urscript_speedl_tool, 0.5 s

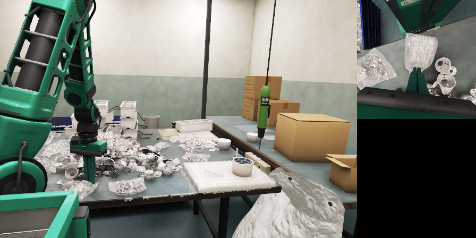R -330 422 794, 0 100 1, -97 0 24, 2. Camera 1197, 1 20 98, 100 -3 0

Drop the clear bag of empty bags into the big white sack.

speedl(in_tool([0.008, -0.006, -0.082, 0.00, 0.00, 0.00]), a=5)
rq_move(250)
